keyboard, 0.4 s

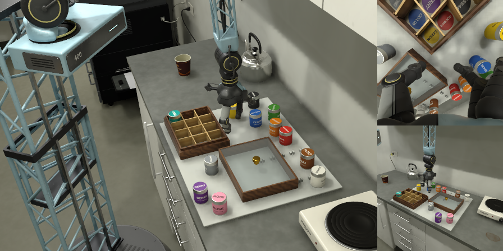R 62 1084 1562, 2 100 4, 49 -5 87, 67, tips 0 -46 176, 30 125 157, 0 44 178, -30 125 157. Base. Camera 1204, -6 57 82, 100 10 0

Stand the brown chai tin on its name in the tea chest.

> d77 s49
